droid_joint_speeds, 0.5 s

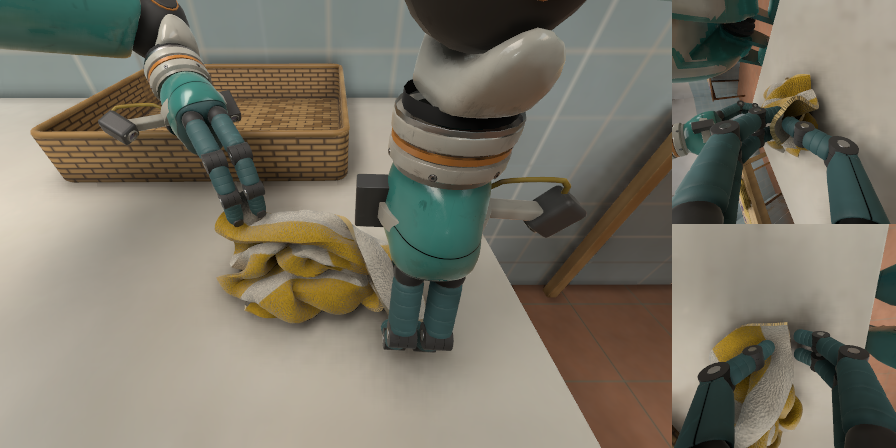R joints 78 40 -84 116 71 -80 -82, 332 -59 22, 1 -1 -100, -100 6 -1, 21, tips 0 -19 145, 12 19 146, -12 19 146. L joints 71 35 -68 54 -54 99 65, 415 93 64, -67 -46 -58, 47 33 -82, 0, tips 0 6 142, 12 -8 145, -12 -10 145. Torso joints 483. Base. Head 0 42. Camera 192 0 246, 74 0 -67, 0 -100 0

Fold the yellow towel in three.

[-0.01, 0.00, 0.00, -0.01, -0.01, 0.00, 0.00, 1.00, 0.000, 0.022, -0.007, 0.000, -0.017, -0.005, 0.000, -0.018, -0.005, 0.00, 0.00, 0.00, 0.00, 0.00, 0.00, 0.00, 1.00, 0.000, 0.000, 0.000, 0.000, 0.000, 0.000, 0.000, 0.000, 0.000, 0.000, 0.000, 0.000, 0.000, 0.00, 0.00]
